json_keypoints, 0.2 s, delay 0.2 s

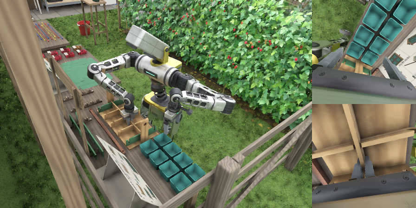R 283 -26 34, 0 -1 -100, -98 20 0, 8. L 290 330 245, 0 0 -100, 100 10 0, 110. Base. Camera 1059 843 1105, -61 -50 -61, -66 75 4
{"right": {"points": [282.8, -24.8, 154.3, 296.1, -28.4, 34.2, 269.0, -22.8, 34.3]}, "left": {"points": [290.0, 330.6, 365.2, 354.9, 336.3, 245.3, 225.5, 323.8, 245.1]}, "base": [0.0, 0.0, 0.000]}

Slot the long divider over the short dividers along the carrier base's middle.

{"right": {"points": [282.8, -24.5, 152.3, 305.9, -30.4, 32.3, 259.2, -20.8, 32.3]}, "left": {"points": [290.2, 330.7, 365.2, 355.1, 336.4, 245.2, 225.7, 323.9, 245.1]}}
